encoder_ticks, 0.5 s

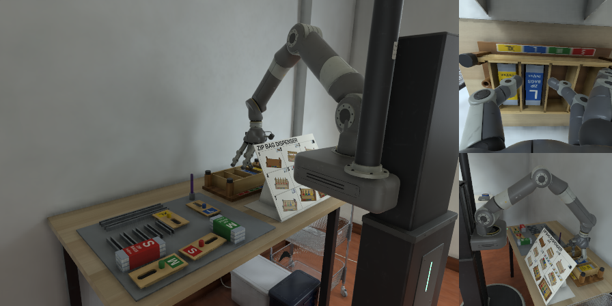R joints 14 47 6 88 -21 58 -121, 643 -99 116, -8 2 -100, -16 99 3, 50, tips 0 -38 176, 30 118 163, 0 35 178, -30 124 158. Torso joints 765. Base. Camera -404 749 493, 81 -54 -24, -55 -84 2
2206,2586,2115,3053,1810,2706,673,50,0,-38,176,30,118,163,0,35,178,-30,124,158,765,0,0,2048

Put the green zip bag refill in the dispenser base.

2130,2446,2137,3225,1826,2682,785,50,0,-38,176,30,126,157,0,35,178,-30,124,157,765,0,0,2048
